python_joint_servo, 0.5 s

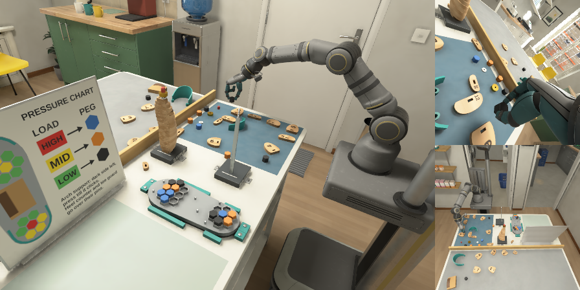R joints 5 43 -12 68 41 44 -56, 649 -53 92, 0 0 -100, 93 36 0, 8, tips 13 25 104, 13 54 105, 6 37 53. Torso joints 514. Base. Camera 216 940 596, 36 -73 -58, -87 -48 7
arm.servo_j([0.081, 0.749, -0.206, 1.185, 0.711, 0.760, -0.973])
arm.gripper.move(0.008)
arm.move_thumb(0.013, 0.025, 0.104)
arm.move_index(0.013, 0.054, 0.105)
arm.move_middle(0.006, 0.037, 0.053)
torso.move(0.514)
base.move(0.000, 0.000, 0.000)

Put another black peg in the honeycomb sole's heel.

arm.servo_j([0.256, 0.393, -0.140, 1.694, 0.802, 0.772, -1.369])
arm.gripper.move(0.000)
arm.move_thumb(0.014, 0.035, 0.102)
arm.move_index(0.015, 0.043, 0.102)
arm.move_middle(0.006, 0.038, 0.053)
